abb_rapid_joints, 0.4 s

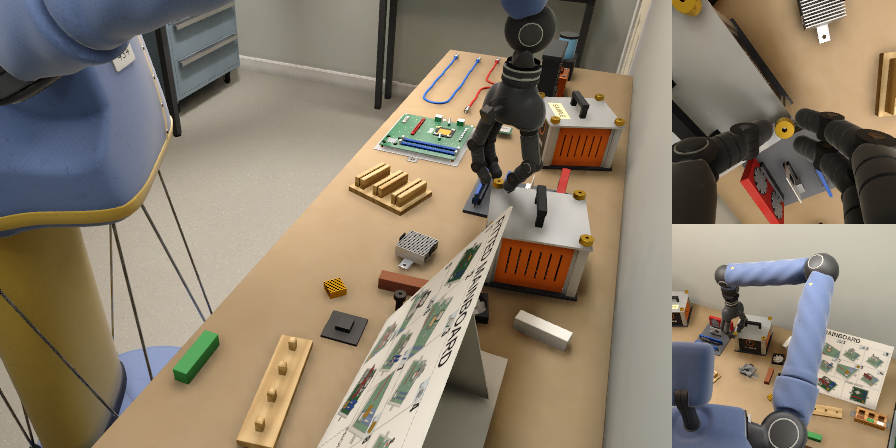R joints 116 22 -122 98 -65 20 39, 799 -86 138, 0 0 -100, -56 83 0, 20, tips 0 -22 177, 15 20 178, -15 21 178. Torso joints 648. Base. Camera 463 -979 662, 4 82 -57, 100 -4 1
MoveAbsJ [115.7,22.2,-121.9,97.8,-65.5,20.4,39.4], vmax, fine, tool0;
g_MoveTo 20.3;
Set_thumb [0.0,-22.3,176.8];
Set_index [15.2,20.2,178.1];
Set_middle [-15.2,20.7,178.1];
Set_torso [648.3];
Set_base [0.0,0.0,0.0];

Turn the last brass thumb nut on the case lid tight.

MoveAbsJ [119.1,20.1,-127.7,98.5,-59.5,22.7,-5.1], vmax, fine, tool0;
g_MoveTo 20.9;
Set_thumb [0.0,-21.9,176.8];
Set_index [15.2,20.9,178.1];
Set_middle [-15.2,20.4,178.3];
